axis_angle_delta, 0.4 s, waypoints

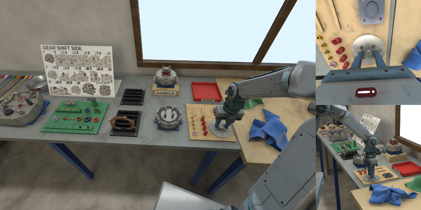R 496 26 36, -1 -1 -100, 30 -96 0, 37. Base. Head 21 46. Camera -1 178 616, 65 24 -72, 35 -94 0

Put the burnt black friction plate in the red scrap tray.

position: -0.2 1.4 7.6; rotation: -0.69 -0.72 -0.07 0.1; gripper: 3.0
head: -0.1 0.0
